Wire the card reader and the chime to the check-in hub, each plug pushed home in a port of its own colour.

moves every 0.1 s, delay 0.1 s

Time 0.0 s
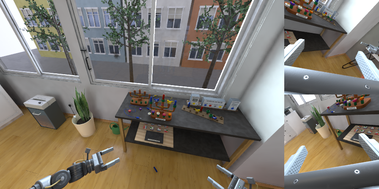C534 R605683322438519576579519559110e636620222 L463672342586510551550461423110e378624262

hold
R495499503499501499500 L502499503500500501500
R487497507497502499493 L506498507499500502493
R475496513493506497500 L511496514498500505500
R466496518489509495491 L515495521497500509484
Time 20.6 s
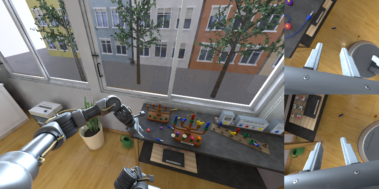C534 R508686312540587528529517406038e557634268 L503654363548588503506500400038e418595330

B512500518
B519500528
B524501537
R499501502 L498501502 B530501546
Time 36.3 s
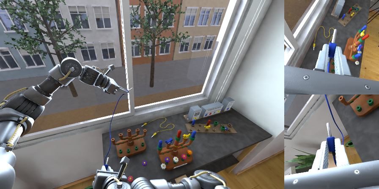C534 R462639308456562565586551510015e562622283 L480590389568565534548496412014e393569327

hold
R507495503501501500500 L500499498500499500500
R514489507502502498500 L501499497499498500500
R525481513503503496500e514496505 L501498495499497499500
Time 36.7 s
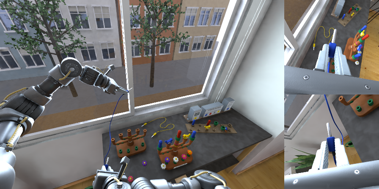C534 R463638308456562565586551509015e562622284 L480590389568565534548496412014e393569327

R534475518504503495500e518496505 L502498494499496499500
R541471522506503494500e523494506 L502497493499495499500
R544469524507504493500e524495504 L502497492498495499500
R545469525507505493500e523494504 L502497491498494499500
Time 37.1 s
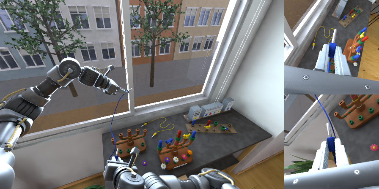C534 R476629315462561570589545509015e569621285 L481589387567564537553494415014e392570327

R545470525506505493500e522494503 L502497491498494499500
R546471525506505492500e523493504 L501497491498494499500
R547471525506505492500e524492503 L501497491498494498500
R547473525506505492500e524491503 L502497491499494498500
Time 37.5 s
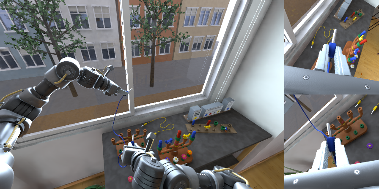C534 R494616325473558577594534507015e579619285 L481588383565564541560491420014e391570326

R548472526506505492500e525490503 L502497491499494498500e496495498
R547474525505505492500e524490503 L502496491498494499500e495491499
R548475526505505492500 L501496491498494498500e497492499
R549477526506505492500 L502497491498494498500e499495500
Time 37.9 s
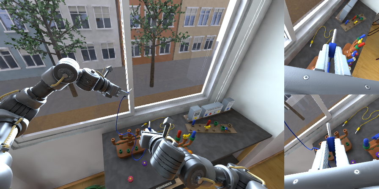C534 R514606335485554583597523503015e588616286 L482587380562564545566488426014e389568325

R549477526506505492500 L502497491499494498500e500496500
R550477526505505491500 L502496491499494498500e499494500
R550478526505505491500 L502496491499494498500e499491500
R547481524505505492500 L501497491498494498500e498491500
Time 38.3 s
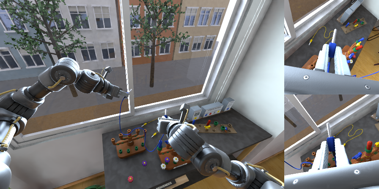C534 R534596346496549587599512497015e599613285 L482586376560563549572484432014e388566325

R544482523505505492500 L501497491498494498500e498490500
R534487517503504494500 L501498493499496499500
R523491512502503496500 L501498496499498500500
R512496506501502498500 L500499498500499500500
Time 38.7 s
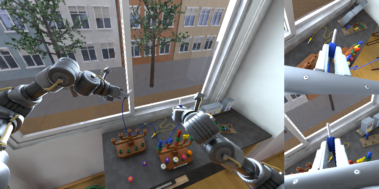C534 R551589355507544590600502492015e606610284 L483585373558562553577481438014e388563325

hold
hold
hold
hold
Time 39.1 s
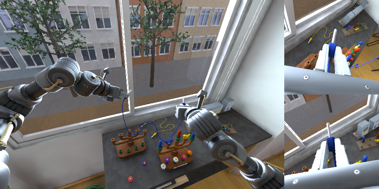C534 R554588357509543590599500490015e608609283 L483585373557562553577481439014e388563325

hold
B500500498
B500500494
B500500487
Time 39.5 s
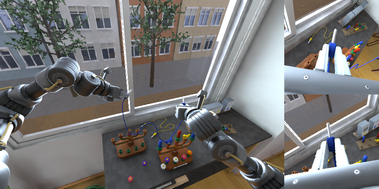C534 R554588357509543590600500490015e608609283 L483585373557562553577481439014e388563325

B500500480
R502500499 L502500499 B500500472
B500500465
L502500500 B500500459
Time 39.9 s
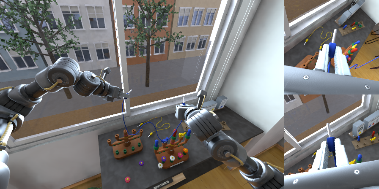C534 R554588356509543590600500490015e608609283 L483585373557562553577481439014e388563325

B500500454
L501500500 B500500448
R501500500 B500500442
B500500436
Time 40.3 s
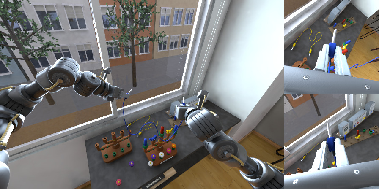C534 R554588356509543590600500490015e608609283 L483585373557562553577481439014e388563325

R502500499 L502499499 B500500432
B500500427
R501499499 B500500424
B500500421
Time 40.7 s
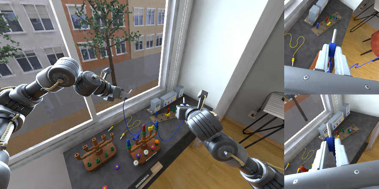C534 R554589356509543590600500490015e608609283 L484585372557562553577481439014e389563326

B500500418
B500500416
R501500499 B500500414
B500500413
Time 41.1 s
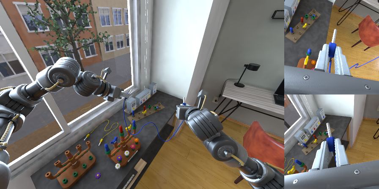C534 R554588356509543590600500490015e608610283 L484585372557562553577481439014e389563326

B500500412
B500500412
B500500413
B501500413
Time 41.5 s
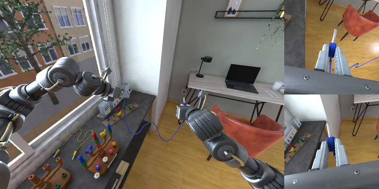C534 R555588356509543590600500490015e608610283 L484585372557563553577481439014e388563326

B501500416
B500500419
B500500423
B500500425
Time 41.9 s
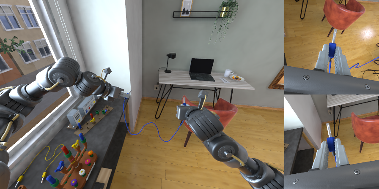C534 R555589356509543590600500490015e608610282 L484585372557563553577481439014e388563325

R499499499 B500500429
B500500433
B500500437
B500500444
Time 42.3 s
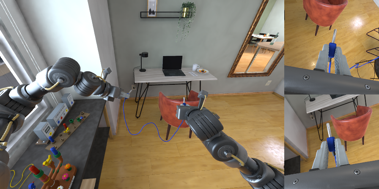C534 R555588356509543590600500490015e608610283 L484585373557562553577481439014e389563326

B500500450
R498499499 B500500456
L498500499 B500500462
L498500500 B500500468
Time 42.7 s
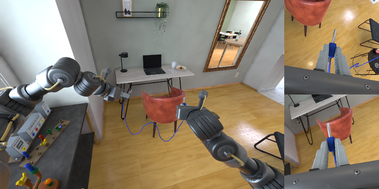C534 R554588356509543590600500490015e608610283 L484585372557563553577481439014e388563326

B500500475
B500500482
R499500500 L498500499 B500500489
hold
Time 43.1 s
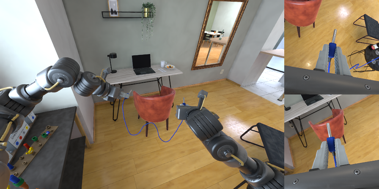C534 R554588356509543590600500490015e608609283 L483585373557563553577481439014e388563326

hold
hold
hold
R500500500 L501499500
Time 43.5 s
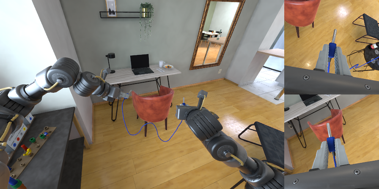C534 R554588356509543590600500490015e608609283 L483585372557562553577481439014e388563325

hold
hold
hold
hold
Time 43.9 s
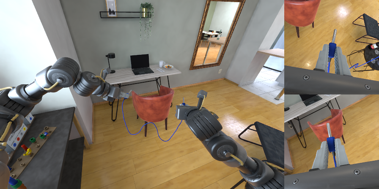C534 R554588356509543590600500490015e608609283 L483585372557562553577481439014e388563325

hold
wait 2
B501500499
B506500493
B516500482
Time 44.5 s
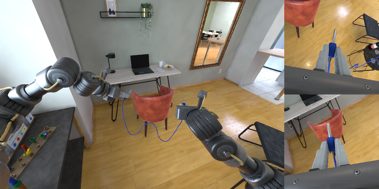C534 R554588357509543590600500490015e608609283 L483585372557562553577481439014e388563326

B527499470
R504503504 L504503505 B536499459
B545498449
R504502503 L504501503 B553497441
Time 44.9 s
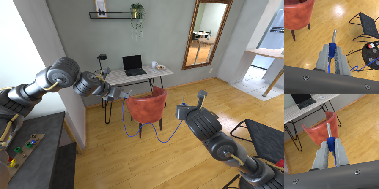C534 R554588357509542590599500490015e609609284 L483585373557562553577481439014e389563327

L503499500 B559496434
B563496431
R502500499 L502500500 B568495426
B570495424
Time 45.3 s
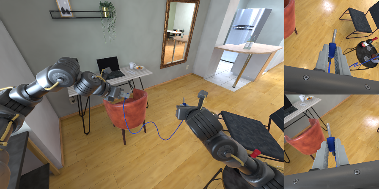C534 R554588356509543590600500490015e608609283 L484585372557562553577481439014e389563326

B569495424
B567495426
B565495428
B560496435
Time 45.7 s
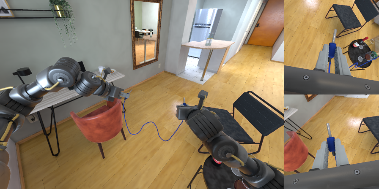C534 R554589356509543590600500490015e608609282 L484585372557563553577481439014e389563325

B554497442
R499499498 B548497448
B539498457
B530498468
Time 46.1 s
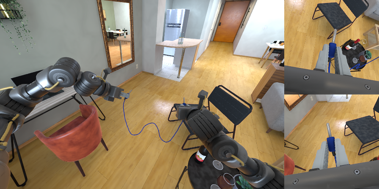C534 R554589356509543590600500490015e608610282 L483585372557563553577481439014e388563325

R498498496 L498498496 B520499479
R497497496 L497497495 B510499489
L495497495 B504499499
L496498496 B505499507
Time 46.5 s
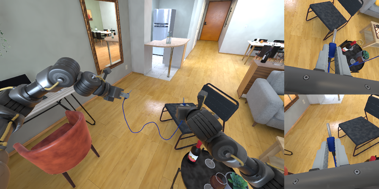C534 R554589356509543590600500490015e607609282 L483585372557563553577481439014e387563325

B510499516
B515500526
R501502505 L501502505 B520500536
B525500544
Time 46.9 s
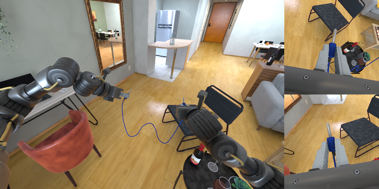C534 R554588357509542590600500490015e608609284 L483585373557562553577481439014e388563326

R497500501 L497500501 B529501552
B532501561
R498500500 L498500499 B536502568
B540503573
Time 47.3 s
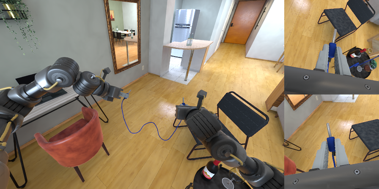C534 R554588357509543590600500490015e607609284 L483585373557562553577481439014e388563325

R499500501 L499501501 B544503580
B546504582
B547504584
B549505588
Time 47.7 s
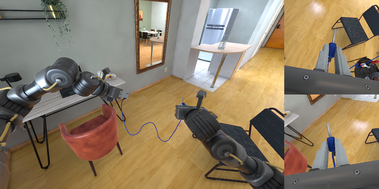C534 R553589357509543590600500490015e607609283 L482585372557563553577481439014e387563325

R498499499 B550505588
B550505586
B551505585
B552505587
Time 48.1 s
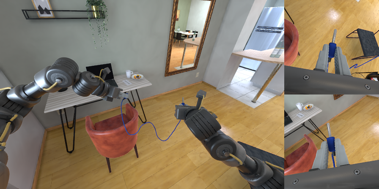C534 R553589357509543590600500490015e607609284 L482585372557562553577481439014e387563325

B550505584
B548505580
B546504575
B544504570
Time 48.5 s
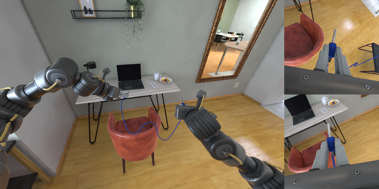C534 R553589357509543590600500490015e607609283 L482585372557563553577481439014e387563324

R501499497 B542504568
B538503564
R500500500 L500500500 B534503555
B530503550
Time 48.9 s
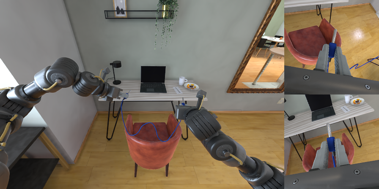C534 R553589357509543590600500490015e607609283 L482585372557563553577481439014e387563325

B526502543
B522502534
R502499498 L502499498 B517502527
L502499499 B512502520
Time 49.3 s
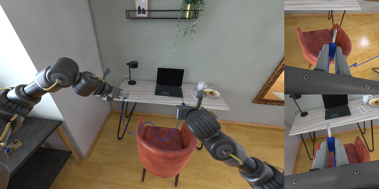C534 R553589357509543590599500490015e608609283 L483585372557562553577481439014e388563325

B508502513
R501499497 L501498498
hold
hold
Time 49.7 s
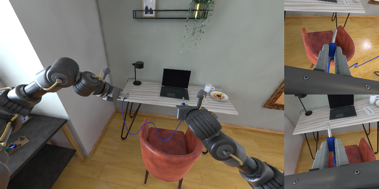C534 R554589357509543590600500490015e608609283 L483585372557562553577481439014e388563325

hold
hold
R499500501
hold
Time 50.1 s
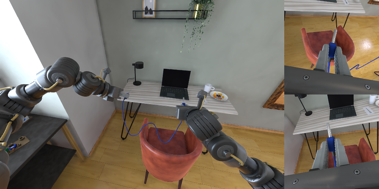C534 R554588357509543590600500490015e608609283 L483585372557562553577481439014e388563326

L500500500
hold
hold
B500500500
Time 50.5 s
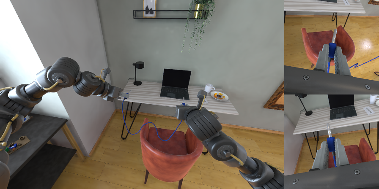C534 R554588357509543590600500490015e608609283 L483585372557562553577481439014e388563325

hold
hold
hold
hold
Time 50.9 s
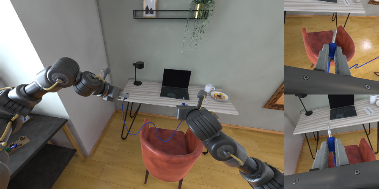C534 R554588356509543590600500490015e608609283 L483585372557562553577481439014e388563325

hold
hold
hold
hold
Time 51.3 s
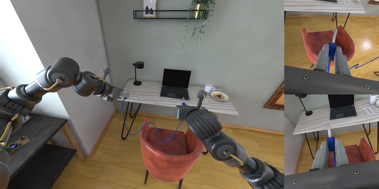C534 R554588357509543590600500490015e608609283 L483585372557562553577481439014e388563325

B501500502
B504500506
B507500512
B510500517
B514500522
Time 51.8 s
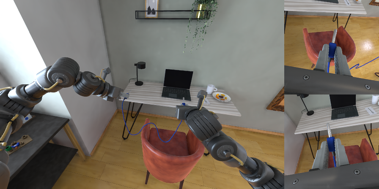C534 R554588357509543590600500490015e607609284 L483585373557562553577481439014e388563326

R499500501 L499500501 B518500527
B520500531
B523501537
L499500500 B527501544
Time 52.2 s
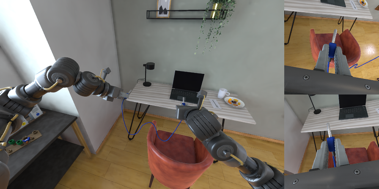C534 R554588357509543590600500490015e608609283 L483585373557562553577481439014e388563325

R498500501 B530501547
B532501551
B534501557
B537502563
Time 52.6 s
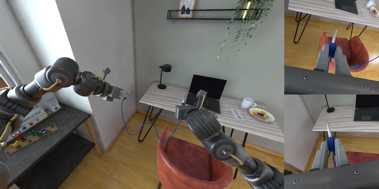C534 R553588357509543590600500490015e607609284 L483585372557562553577481439014e388563325

L499500499 B539502567
B541502570
R498500501 B543503573
B545503579
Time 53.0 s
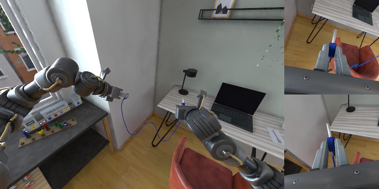C534 R553588357509543590600500490015e607609284 L482585372557562553577481439014e387563325

B546504581
B548504582
B550504585
L498500500 B550504585
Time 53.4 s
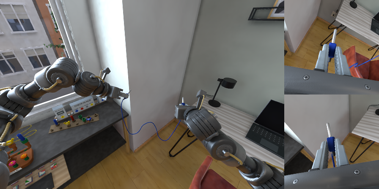C534 R553588357509543590600500490015e607609284 L482585372557563553577481439014e387563325

B550504587
B550505587
B551505588
B552505588
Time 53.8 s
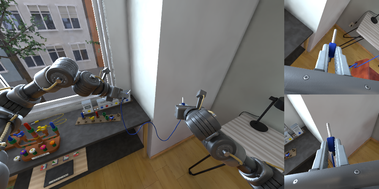C534 R553589357509543590600500490015e607609283 L482585372557563553577481439014e387563325

B550504584
B550505584
B550505584
B548504580
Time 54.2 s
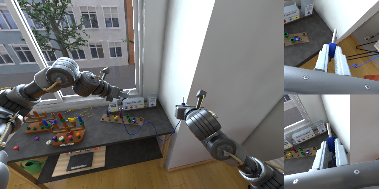C534 R553589357509543590600500490015e607609283 L482585372557563553577481439014e387563325

B546504577
B545504576
B543504572
B543504569
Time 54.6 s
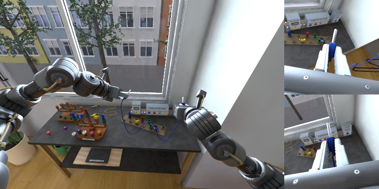C534 R553589357509543590600500490015e607609283 L482585372557563553577481439014e387563324

B541503566
L500500500 B538503560
B536503557
B533502553
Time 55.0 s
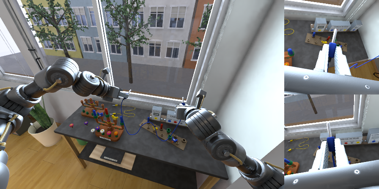C534 R553589357509543590600500490015e607609283 L482585372557563553577481439014e387563324

R500499498 L500499499 B530502547
B528502542
L501499499 B525501537
B521501530
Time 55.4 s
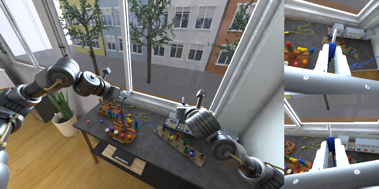C534 R553588357509543590600500490015e607609284 L483585373557562553577481439014e388563325

B518501527
R501499497 B516501524
B512501518
R501499498 L501499499 B508500513
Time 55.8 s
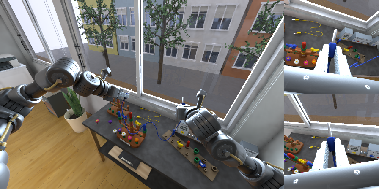C534 R554589357509543590600500490015e607609283 L483585372557562553577481439014e388563325

B505500509
B503500505
R501500499 B509500503
B523500502
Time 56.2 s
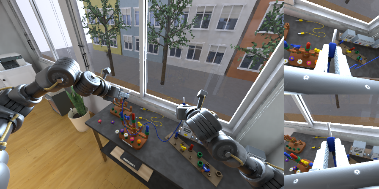C534 R554588356509543590600500490015e608609283 L483585372557562553577481439014e388563325

B538500498
B549500493
B553499492
L503502504 B550499491
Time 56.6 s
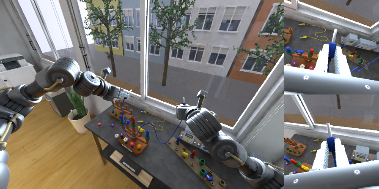C534 R554588357509542590599500490015e609609284 L483584373557562553577481439014e389563327

B541499492
B528499495
hold
hold
